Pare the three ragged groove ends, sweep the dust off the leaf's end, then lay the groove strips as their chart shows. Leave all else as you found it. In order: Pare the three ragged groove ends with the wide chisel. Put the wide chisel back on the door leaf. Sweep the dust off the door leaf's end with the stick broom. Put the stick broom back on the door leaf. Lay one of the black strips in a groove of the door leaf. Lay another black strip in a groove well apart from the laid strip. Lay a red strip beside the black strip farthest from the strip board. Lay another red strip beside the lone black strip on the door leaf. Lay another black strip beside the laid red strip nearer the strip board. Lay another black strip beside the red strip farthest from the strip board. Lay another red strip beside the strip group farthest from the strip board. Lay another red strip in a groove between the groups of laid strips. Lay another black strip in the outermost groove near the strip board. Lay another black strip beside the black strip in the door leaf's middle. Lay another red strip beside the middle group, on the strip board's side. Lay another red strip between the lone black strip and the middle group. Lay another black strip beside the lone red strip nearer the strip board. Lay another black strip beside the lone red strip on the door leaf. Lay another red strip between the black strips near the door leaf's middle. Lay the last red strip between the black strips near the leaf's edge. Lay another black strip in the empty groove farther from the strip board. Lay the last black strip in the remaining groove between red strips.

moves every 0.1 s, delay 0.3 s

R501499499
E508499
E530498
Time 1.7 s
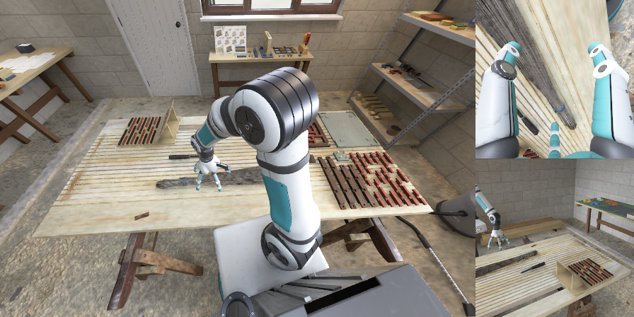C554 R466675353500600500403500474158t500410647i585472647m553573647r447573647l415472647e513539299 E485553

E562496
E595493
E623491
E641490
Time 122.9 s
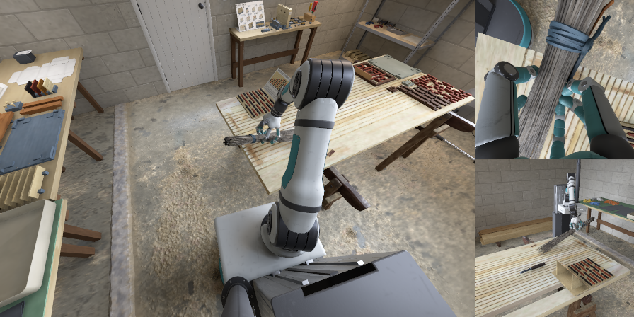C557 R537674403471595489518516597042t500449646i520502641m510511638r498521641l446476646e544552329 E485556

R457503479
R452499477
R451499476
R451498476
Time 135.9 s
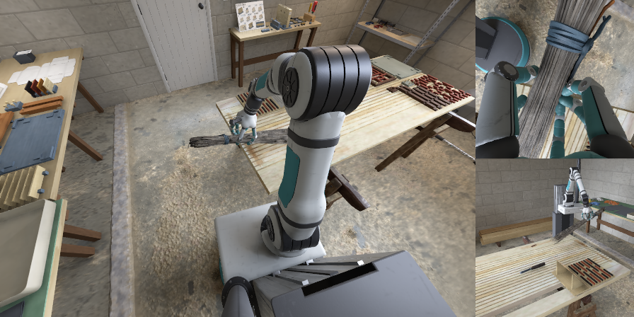C557 R504653385471595489518516597042t500449646i520502641m510511638r498521641l446476647e532538307 E485556

hold
hold
hold
hold
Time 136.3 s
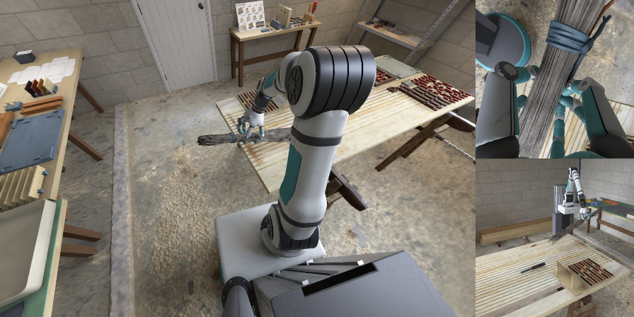C557 R511653387471595489518516597042t500449646i520502641m510511638r498521641l446476647e534538308 E485556

hold
R500498500
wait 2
R501499499
hold
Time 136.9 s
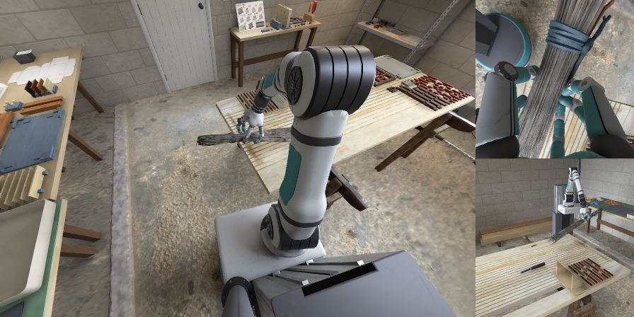C557 R510653387471595489518516597042t500449646i520502641m510511638r498521641l446476647e534538308 E485556

R498500501
R493503505500500498500
R485509512501501497500
R475516520501501496500
R468520524501501495500
R465522527502502495500
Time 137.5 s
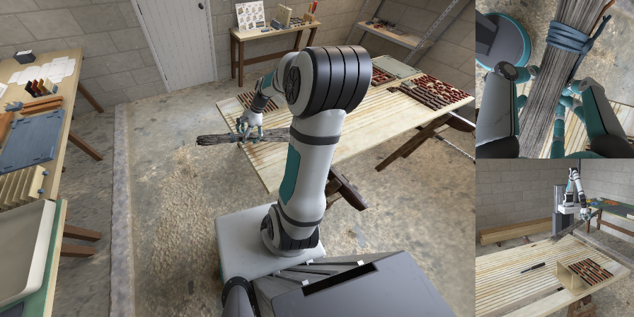C557 R509654388472595489518516597042t500449646i520502641m510511638r498521641l446476647e533539310 E485556

R464522528503502495500
R464523528502501495500
R463523529502501495500
R463523529503502495500
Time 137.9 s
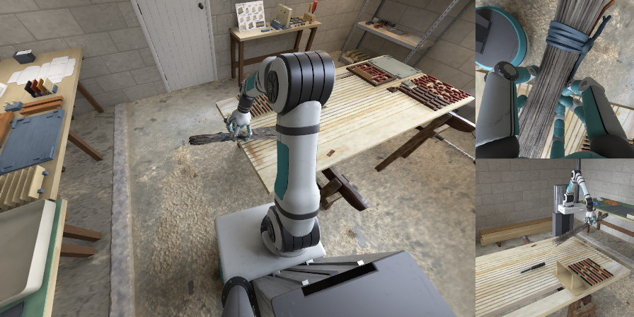C557 R496663399478597491521514597042t500449646i520502641m510511638r498521641l446476647e527546320 E485556

R464523529503502495500
R464523528503502495500
R464523529503502495500
R464522529502501495500
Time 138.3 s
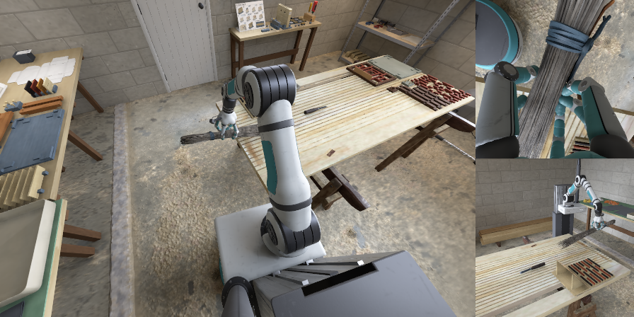C557 R480674412485599494524510597042t500449646i520502641m510511638r498521641l446476647e516559333 E485556

R466521527502501495500
R470519524503501495500
R474516521503501496500
R481511515502501498500
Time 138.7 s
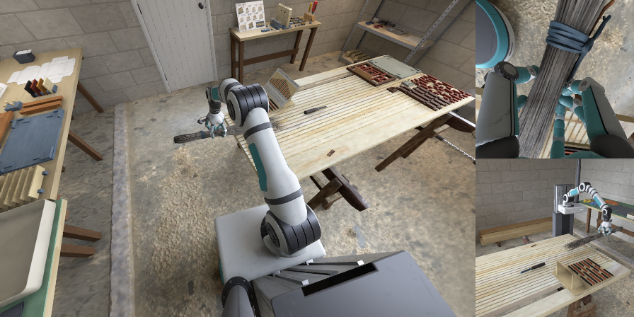C557 R464685425493600496527505596042t500449646i520502641m510511638r498521641l447476647e505577343 E485556

R489507509501501498500
R496502504
hold
R501497499
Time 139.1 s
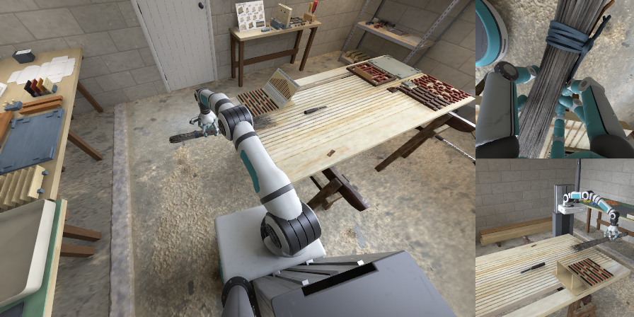C557 R453693434499600499528501596042t500449646i520502641m510511638r498521641l447476647e498598348 E485556

hold
hold
B496497500
B489492501
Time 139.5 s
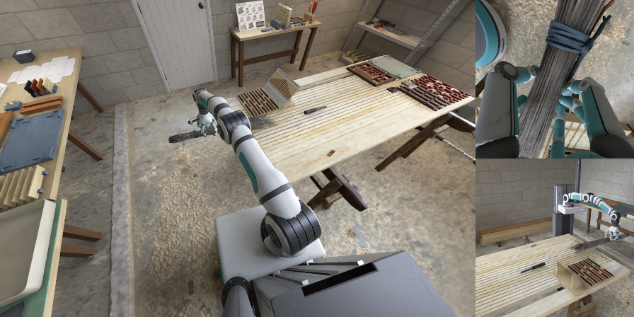C557 R451694435500600499529501596042t500449646i520502641m510511638r498521641l447476647e497602348 E485556

B481487501
B474482501
B468477502
B462473503
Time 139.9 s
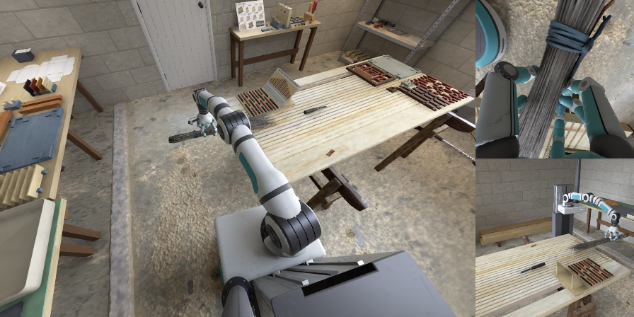C557 R452694435500600499529501596042t500449646i520502641m510511638r498521641l447476647e498602347 E485556

B457469503
B452466503
B449464503
B446462503
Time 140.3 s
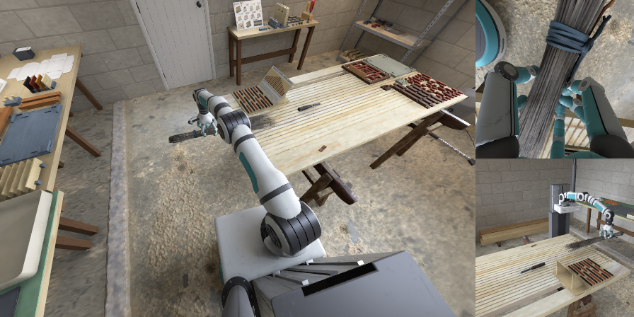C557 R451694435500600499529501596042t500449646i520502641m510511638r498521641l447476647e497602348 E485556

B444460504
B443459504
B444460504
B445461503
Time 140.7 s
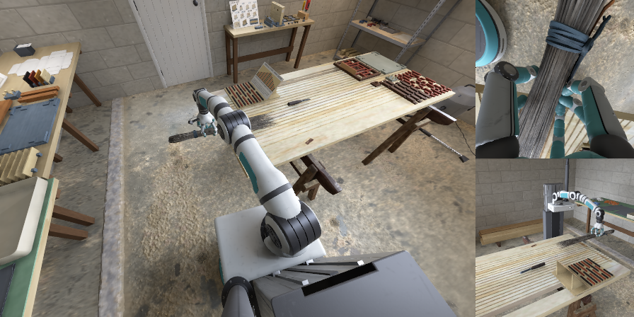C557 R451694435500600499529501596042t500449646i520502641m510511638r498521641l447476647e497602348 E485556

B447462503
B450464503
B454467503
B458470503
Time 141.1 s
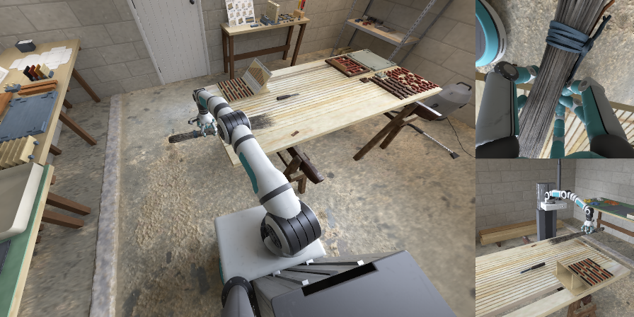C557 R451694435500600499529501596042t500449646i520502641m510511638r498521641l447476647e497602348 E485556

B464474503
B470479502
R501498500 B477484501
B483488501
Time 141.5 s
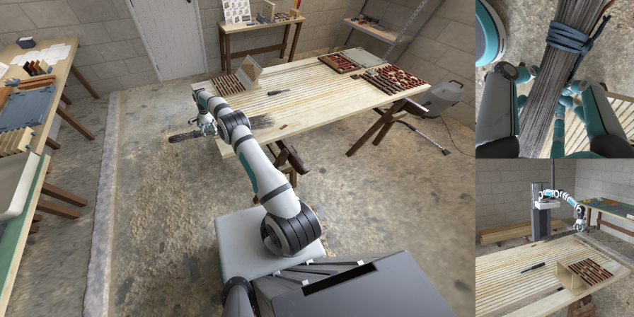C557 R451694435500600500529501596042t500449646i520502641m510511638r498521641l447476647e496603349 E485556

B491493501
B497497500
B501495500
B502488501
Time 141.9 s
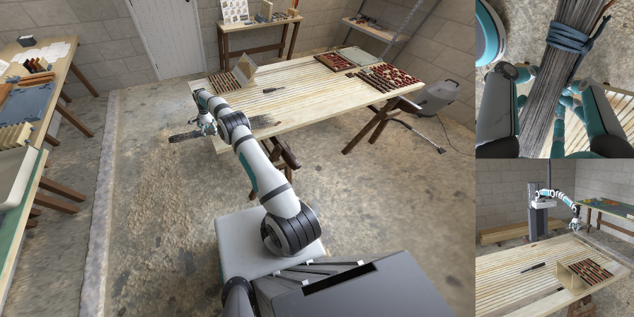C557 R451694436500600500529501596042t500449646i520502641m510511638r498521641l447476647e497603348 E485556

B502480502
B501473502
B502466502
B503460502
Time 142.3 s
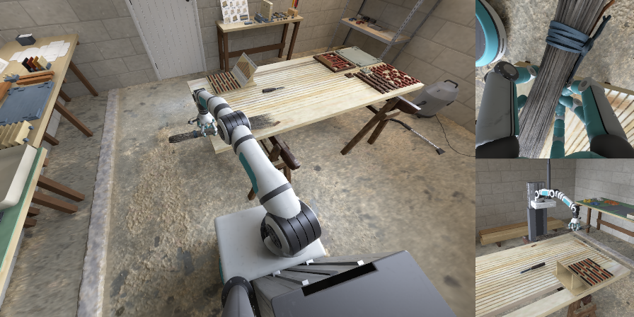C557 R452694435500600499529501596042t500449646i520502641m510511638r498521641l447476647e498603349 E485556

B504455503
B504450503
B504445504
B504440504
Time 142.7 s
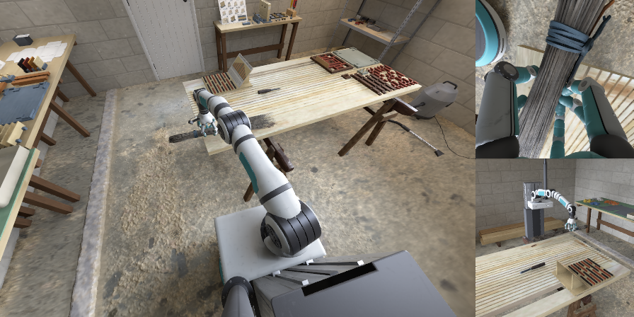C557 R452694436500600500529501596042t500449646i520502641m510511638r498521641l447476647e497602349 E485556

B505436504
B505433504
B505431505
B505430505
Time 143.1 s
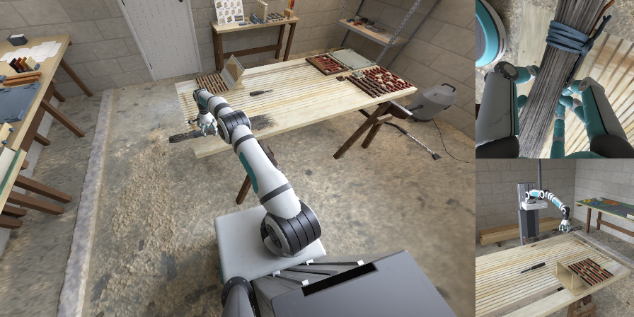C557 R452694435500600499529501596042t500449646i520502641m510511638r498521641l447476647e497602349 E485556

B506429505
B506428505
B506428505
B505429505
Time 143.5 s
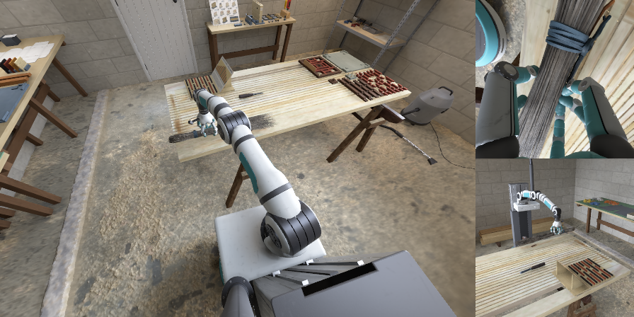C557 R451694435500600499529501596042t500449646i520502641m510511638r498521641l447476647e497602348 E485556

B505431505
B505434504
B505437504
B504441504
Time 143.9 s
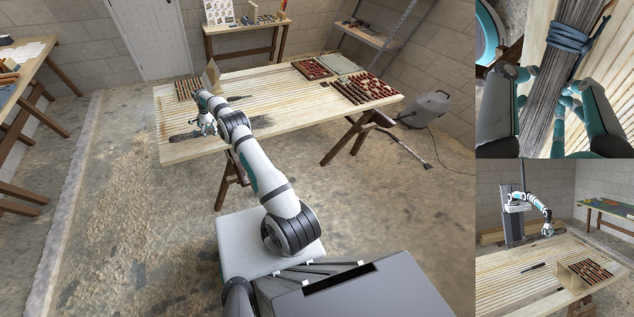C557 R451694435500600499529501596042t500449646i520502641m510511638r498521641l447476647e497602348 E485556

B504445504
B504450503
B503455503
B503461503
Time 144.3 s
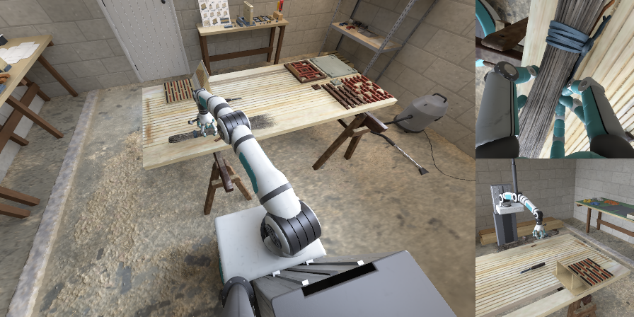C557 R451694435500600499529501596042t500449646i520502641m510511638r498521641l447476647e496602348 E485556

B503468502
B502474501
B501481501
B501488501
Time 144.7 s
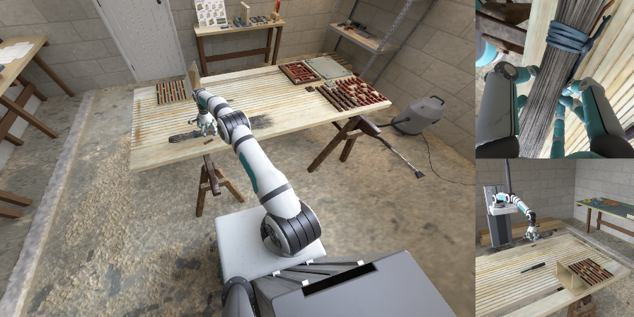C557 R451694435500600499529501596042t500449646i520502641m510511638r498521641l447476647e496602348 E485556

B500495501
B502495501
B508489501
B515479502
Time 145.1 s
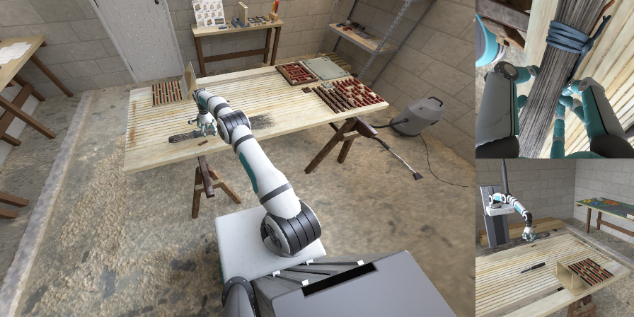C557 R451694435499600499529501596042t500449646i520502641m510511638r498521641l447476647e496602348 E485556

B520471504
B525463505
B529457505
B533452506
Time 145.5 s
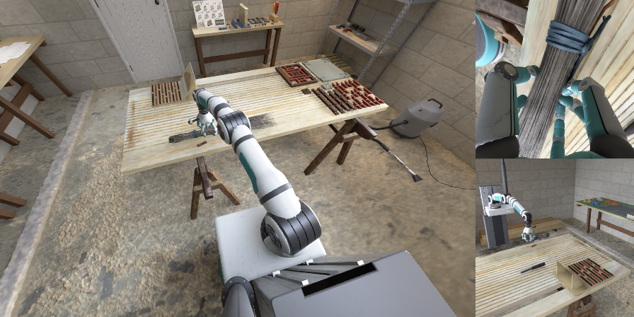C557 R452694436500600500529500596042t500449646i520502641m510511638r498521641l447476647e498603350 E485556

B536448507
B538446507
B538445506
B537446506
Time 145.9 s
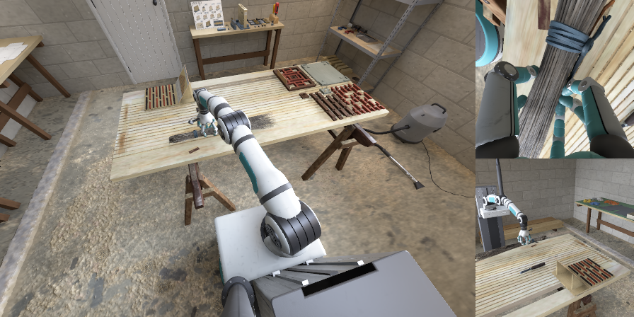C557 R452694436500600500529501596042t500449646i520502641m510511638r498521641l447476647e497603349 E485556

B535448507
B533452506
B530457505
B526463505
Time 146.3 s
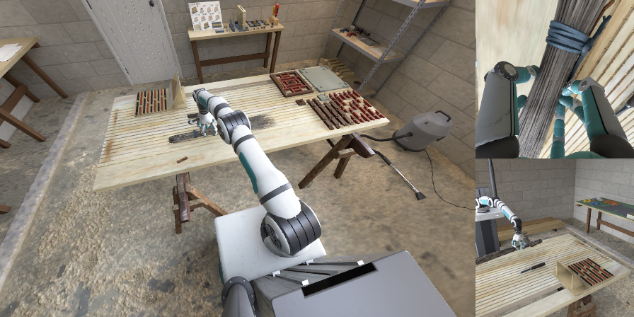C557 R451694435500600499529501596042t500449646i520502641m510511638r498521641l447476647e499602351 E485556

B520470504
B514478503
B509487501
hold
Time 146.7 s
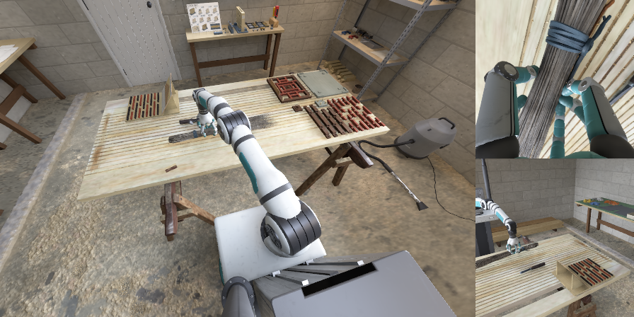C557 R451694435500600499529501596042t500449646i520502641m510511638r498521641l447476647e496602348 E485556

hold
hold
hold
hold
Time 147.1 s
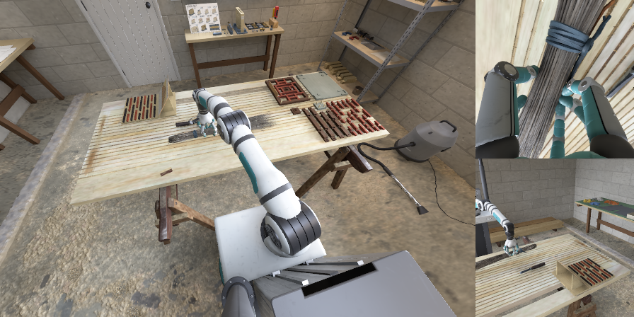C557 R451694435499600499529501596042t500449646i520502641m510511638r498521641l447476647e496602348 E485556

hold
R502501502
R504507505
R505516507
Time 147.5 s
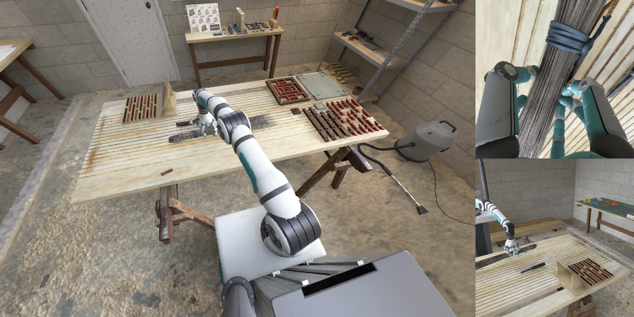C557 R451694435500600499529501596042t500449646i520502641m510511638r498521641l447476647e497602348 E485556

R505522507
R503525503501501499500
R502523500
R501517499
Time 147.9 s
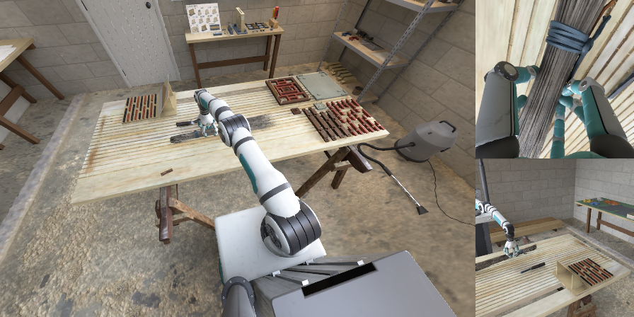C557 R452698438500600499529501596042t500449646i520502641m510511638r498521641l447476647e497609350 E485556

R501512498500500500500
R501506498
R502503498500500501500t501522494i482486493m492485488r490480495l526528491
Rt500508499i494497498m497495496r498494499l510507499
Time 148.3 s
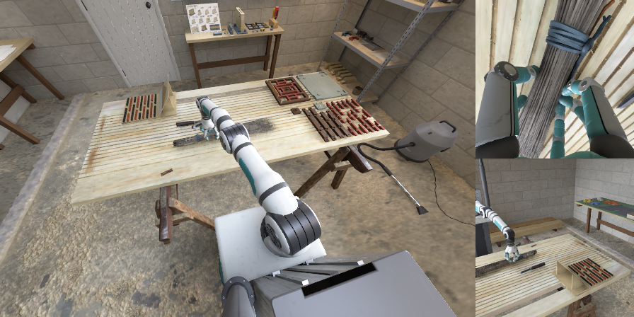C557 R453709439500600500530500595042t500449646i520502641m510511638r498521641l447476647e497621350 E485556

Rt500499500i501500500m500500501r500501500l499500500
Rm500501500
Rr498500500
Rt500500499i500498500m500500499r498500500l499502500
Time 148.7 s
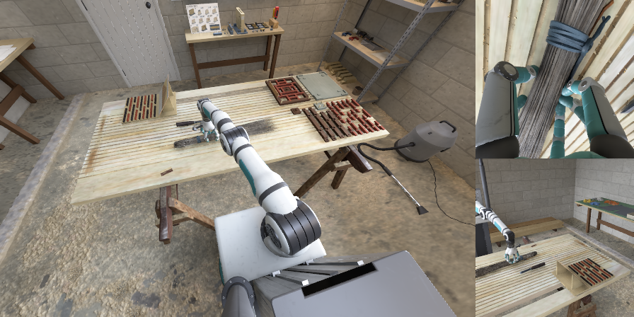C557 R453711439499600500530500595043t500448646i520502641m510511638r498521641l446475646e497623350 E485556

Rt500498500i502497500m502501500r497502500l497501500
Rt500494500i511493502m508511503r490508502l493502500
Rt500489500i522486504m514520506r482518504l489501500
Rt500489500i531482503m517525506r471522503l485501499
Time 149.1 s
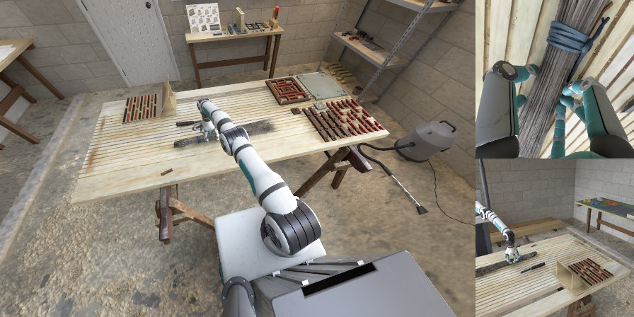C557 R452711439499600500530500595047t500446646i522503641m510513639r498523641l445474646e497623350 E485556

Rt500490500i527485502m517525504r468527500l488501499
Ri520490501m513520502r475520499l494501500
Rt500498500i516493501m508512501r482513498l499501500
Rt500501501i514494501r489506500l502501501
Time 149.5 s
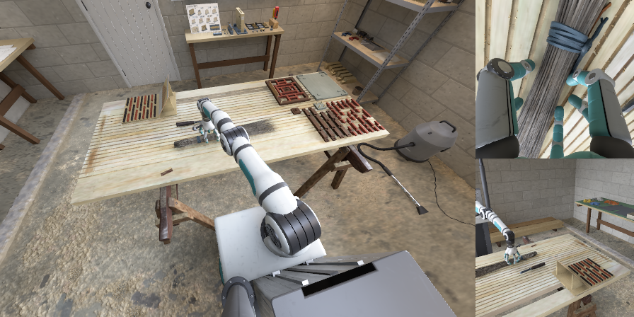C557 R452711439499600500530500595081t500436646i541490645m523530644r481539645l433475646e497623350 E485556

Rt500502500i514494500m502503500r494501500l503501500
Rt500503500i514495500r498498501l503501500
R500502497500500499500t500503500m501501500r502495501l503501500
Rt500503500i513496501r504494502l502501500
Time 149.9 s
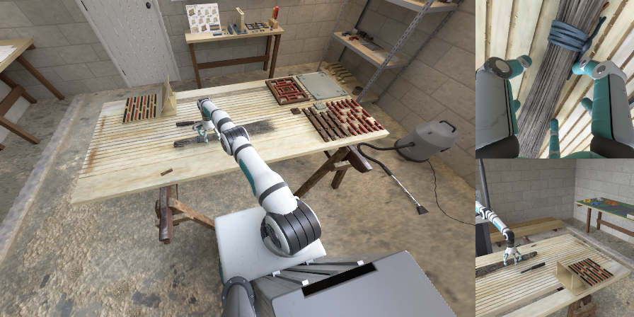C557 R452710439499600500530500595120t500431646i555482646m536549647r455559644l428477646e497623351 E485556

Rt500503500r505493502l503501500
Rt500503500i510498501r505493502l503501500
Ri508499500r505493501
R501501497i507500500r505493501
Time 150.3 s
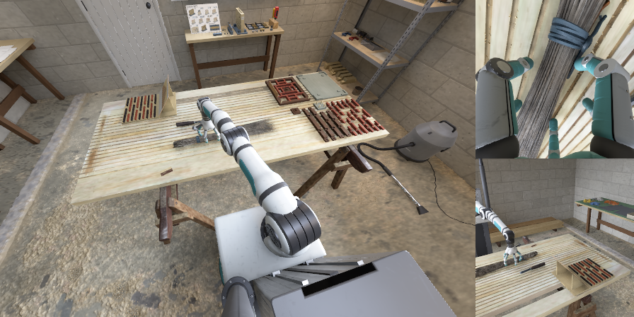C557 R452710440499600500529500596118t500434646i561479646m537551646r455557645l431478646e497623351 E485556

R501498497i506501500r504493500l502501500
R501492497i505501500r503493500l502502501
R501483497i499501500
R502472498i494502500
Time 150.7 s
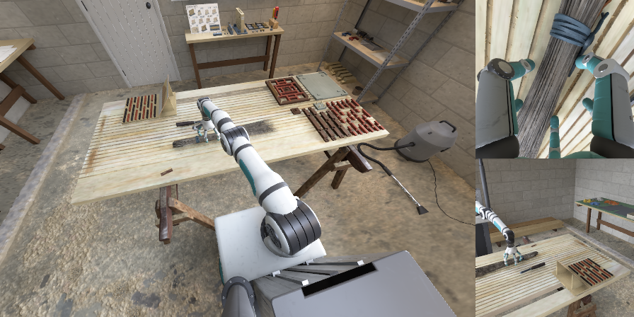C557 R452710440499600500529500596111t500437646i563478647m537551647r461553647l433478646e497623351 E485556

R502465498i493502500r500502500l501500500
R502463498i494501500r499503500l501500500
R502466498r499503500l502500500
R502475498r499502500l502501500
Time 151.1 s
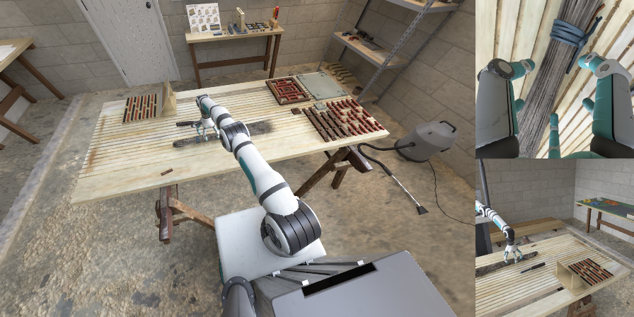C557 R452703439500600500530500596107t500437646i565480647m537551647r464547647l435479647e497615350 E485556

R501485498l503501500
R501493499l503501500
Rl503501500
hold
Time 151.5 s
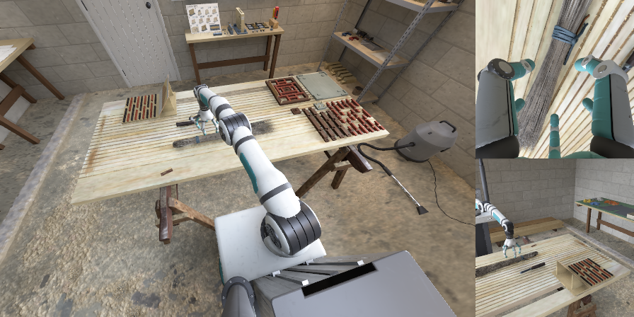C557 R453690439500600500530500595109t500437646i560481647m537551647r463550647l436479647e498605350 E485556

hold
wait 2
R502499498
hold
hold
